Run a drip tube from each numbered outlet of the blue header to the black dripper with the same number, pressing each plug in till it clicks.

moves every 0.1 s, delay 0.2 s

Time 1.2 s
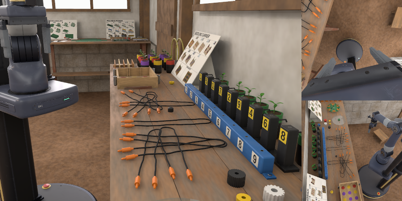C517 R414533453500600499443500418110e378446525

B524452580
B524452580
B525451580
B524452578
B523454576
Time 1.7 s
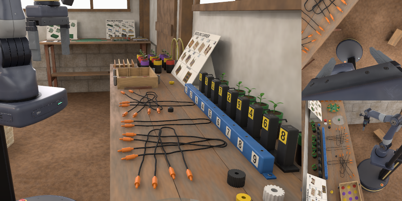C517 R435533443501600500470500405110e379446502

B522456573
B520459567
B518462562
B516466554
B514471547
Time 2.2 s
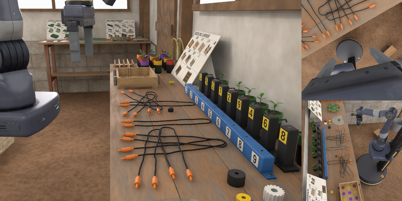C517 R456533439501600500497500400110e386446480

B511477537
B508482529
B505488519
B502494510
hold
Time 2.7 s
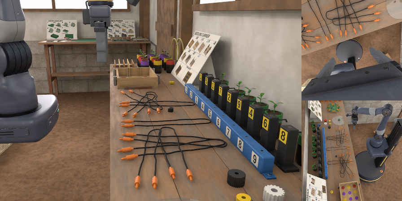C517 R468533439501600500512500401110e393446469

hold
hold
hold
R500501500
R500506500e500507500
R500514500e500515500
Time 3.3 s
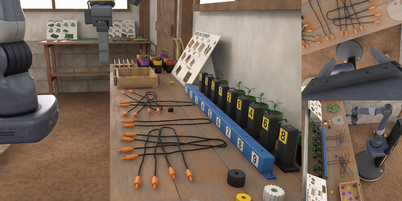C517 R469533440501600500513500401110e394446468

R500518500e500519500
R500517500e500518500
R499510499e499511500
hold
hold
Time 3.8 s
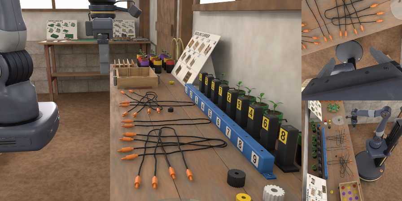C517 R469541440501600500513500401110e394453468

R500500500
hold
hold
R506502508500495501460
R513505517500489503460
R519507524499484504460
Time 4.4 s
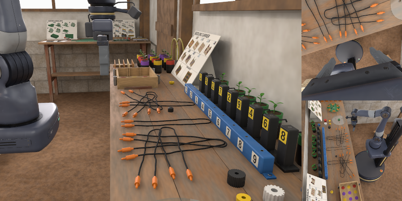C517 R469541440501600500513500401110e394454468

R521507527499483504460
R521507528498482504460
R521508528498482504460
R521508528498482504460
R521508529498482505460
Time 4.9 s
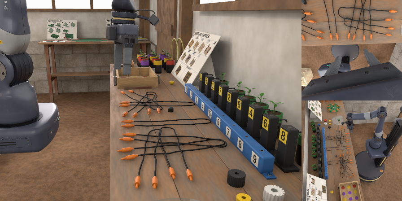C517 R479545454493600496543499410069e404455467

R519509530497482505466
R517510529496482505500
R516510530496482505500
R515510531495483505500
R513511531494484505500
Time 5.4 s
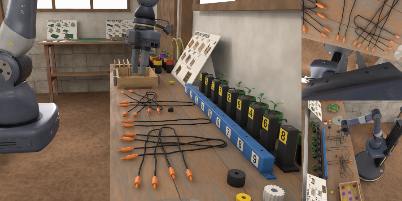C517 R490550470487598486571500430024e419459472

R512511532493484505500
R511512532492484504500
R509512533492484504500
R508513533491484504500
R507513532490485504500
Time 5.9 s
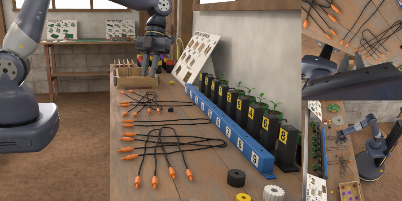C517 R497556488484594468589500455022e432465482

R507513533489485504500
R506513533489485503500
R505514534489485502500
R505514534489485501500
R506515533489485501500
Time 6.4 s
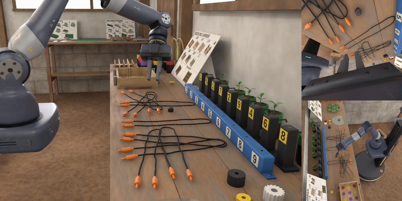C517 R501563506490584447598500482022e440475498

R506517531490485500500
R505520527491488500500
R503521520493491500500
R501520510
R500515502499498499500
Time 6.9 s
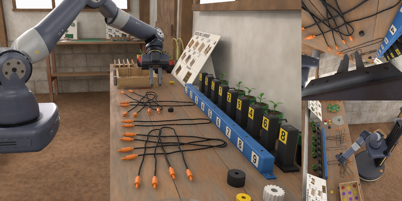C517 R504573524505572431600500507022e444489515

R500507498
hold
hold
hold
R499499499
hold
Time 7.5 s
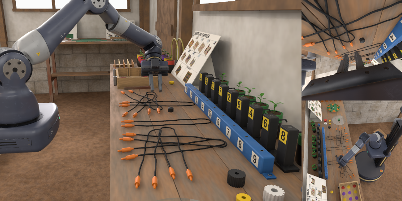C517 R504579525507570429599500510022e445493519

hold
hold
hold
R499498498
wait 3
R500505493502500500500
R501512487504500501500
R502516482505501501500
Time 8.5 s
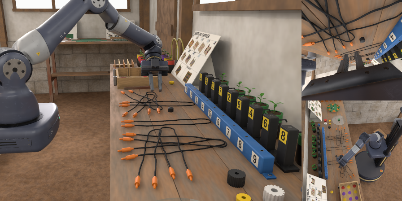C517 R504579525507571430599500510022e445493519

R502518480506501500500
R502519480506501500500
R502519482506500500500
R502517487504500500500
R500512494502500500500
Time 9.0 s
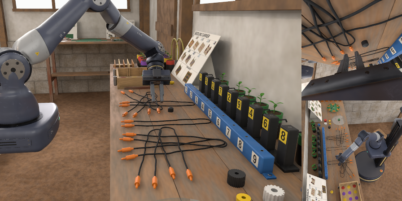C517 R506589515506577437600500509022e448491514

R499510498
R500507499
R500505499
hold
R499501499
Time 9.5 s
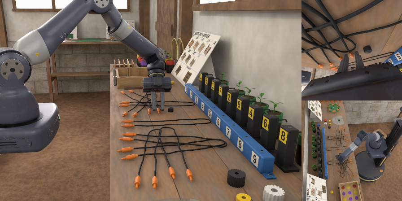C517 R506595513506579439600500509022e450493512

R499501499500500500479
hold
hold
hold
hold
hold
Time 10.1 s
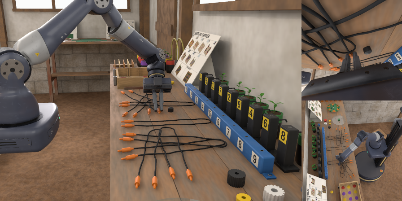C517 R506595513506579439600500509011e451494513

hold
R498485499505500501500
R499471500510501501500
R503467506513506501500
R506474512514510501500
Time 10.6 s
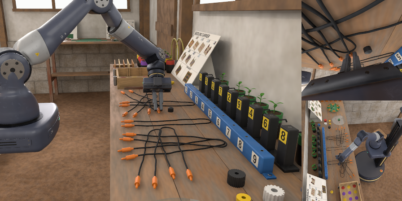C517 R506593513505580441600500509010e450491511

R508483517513513500500
R509490519512514499500
R509494520512514499500
R509494520512515498500
R509494520512515497500
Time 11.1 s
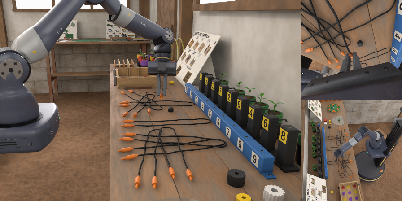C517 R510581520496592462600500491010e448486505

R510494520511515496500
R509494520511515496500
R509494520511515496500
R509494520511514495500
R510494520511514494500
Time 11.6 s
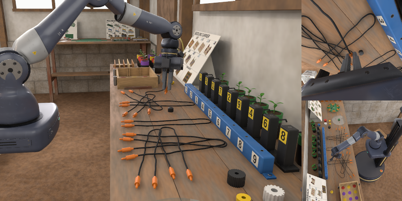C517 R515578532494598484593500463010e451488504

R510494520511515493500
R510494521510515493500
R509493521509514492500
R509493521509515491500
R509494520509515491500
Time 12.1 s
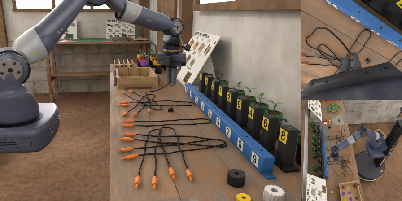C517 R521576544503600504579500439010e450487503

R510494520508514491500
R510493520507514491500
R510493521507515490500
R510493521507515489500
R510493520506514489500
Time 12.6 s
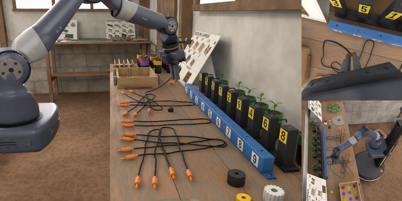C517 R527573555522596515559500419010e447484505

R510494520505514489500
R511494520505515489500
R511493520504515489500
R511494520503514488500
R515501518503513487500
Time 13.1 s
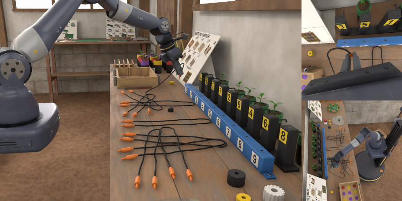C517 R533570567545588516534500406010e444485511

R519509515503511486500
R519514509502506488500
R516515504502502491500
R510511500501500494500
R505506499
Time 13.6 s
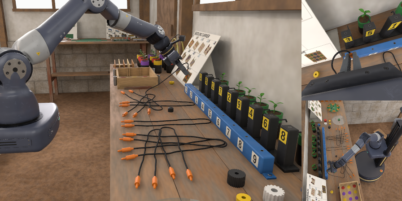C517 R541572576566575509514499401010e445494520

R502502499501500499500
hold
hold
hold
hold
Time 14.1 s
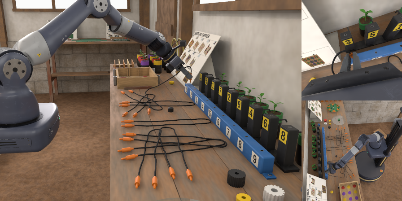C517 R545576577570571510514500401010e447497521

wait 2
R498502500500500497500
R497506501501500496500
R497507500501500497500
R499505499
R499507499
R499508499
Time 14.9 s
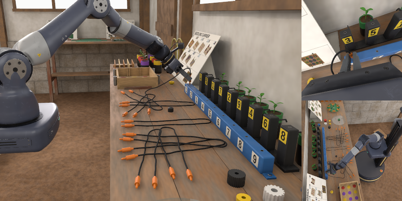C517 R544578577573568510514500401010e446497522

R498510498
R498513498
R498515498
R498516498500500502500
R498507498
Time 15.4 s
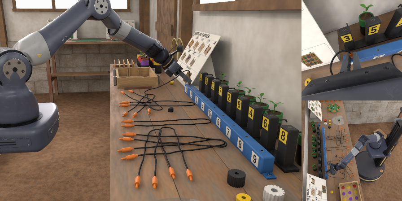C517 R544581577574566511514501401010e447499522

R499497499
R499496499
hold
hold
hold
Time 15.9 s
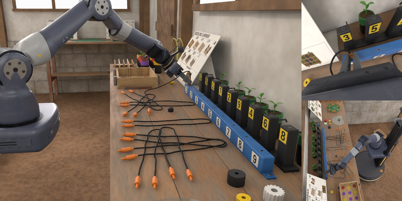C517 R544582577572568511514501401010e447499522

hold
R498495499
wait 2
R499498499
hold
R499498499500500500500
hold
R499499499
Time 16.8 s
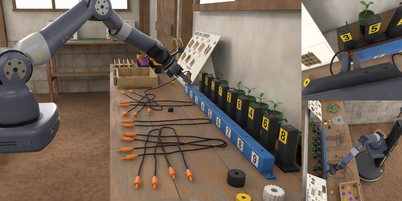C517 R544582577572568511514501401010e447499522

hold
hold
hold
R499499499500500500511
hold
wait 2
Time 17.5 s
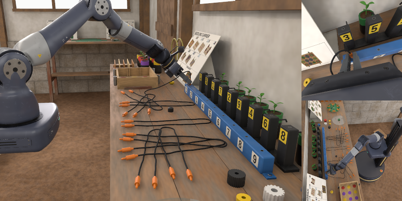C517 R544582577572568511514501401015e447499522

R497497498
R489487498
R479477497500501500500
R472474496500504504500
R471478496499507510500
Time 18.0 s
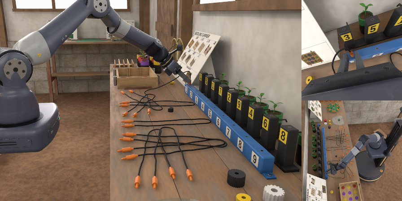C517 R541579577572568511514501401021e446497522

R474485498499509513500
R478490499499511515500
R480493499500512516500
R480494499501511516500
R480493499502511516500
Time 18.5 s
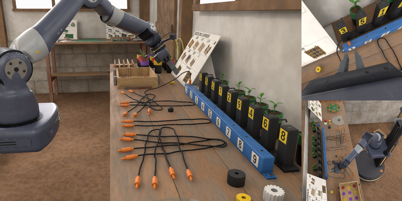C517 R528570576558582499498501400021e439489521

R480493499502512516500
R480494499502512516500
R481495499503511515500
R481495498504511515500
R481496498505511515500
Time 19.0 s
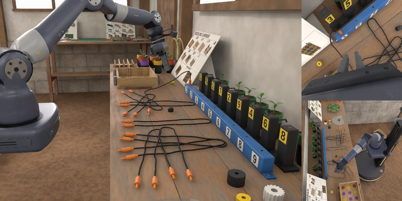C517 R517567576530595493476500403021e441491522

R481498499506512515500
R480500499506512514500
R481502499506511514500
R481503499507511514500
R481505499508511513500
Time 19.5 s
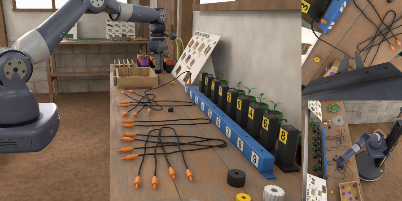C517 R507566576502600499456501410021e444493520

R480507499509512513500
R481509499509512513500
R481510499509511512500
R481513499510511512500
R481515499511511512500
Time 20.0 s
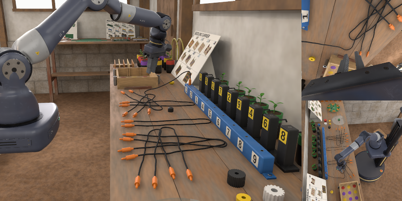C517 R497571576479596517437500422021e446491516

R482516499512511511500
R482516499512512510500
R481516499512512510500
R482516499512511509500
R484514498511510507500
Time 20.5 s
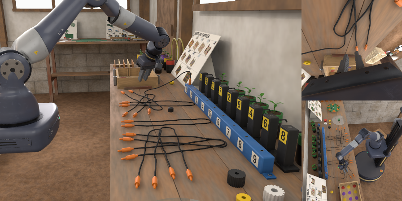C517 R487580576466584542422500437021e447488510

R487512498509508506500
R491508499506505504500
R494505499504503502500
hold
hold
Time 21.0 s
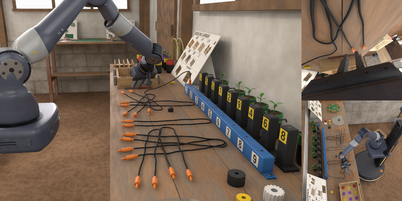C517 R481587576465572560414500450021e448487508

R499499499
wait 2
R495501505501498501500
R490504512501497501500
R487508516500496500500
R488509516500495500500
